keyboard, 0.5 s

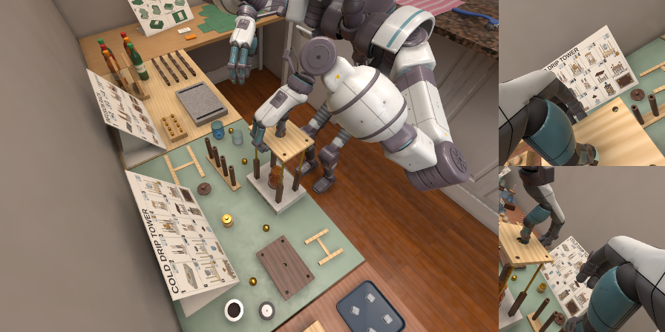R -41 468 702, -11 94 -32, -30 -34 -89, 60, tips 22 17 153, 33 98 155, 9 99 154. L 43 529 471, 2 100 -1, 81 -1 58, 39, tips 22 -28 153, 30 -87 155, 6 -87 154. Base. Camera 861, -3 82 58, 100 4 0

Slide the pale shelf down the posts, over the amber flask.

L> f6 x14
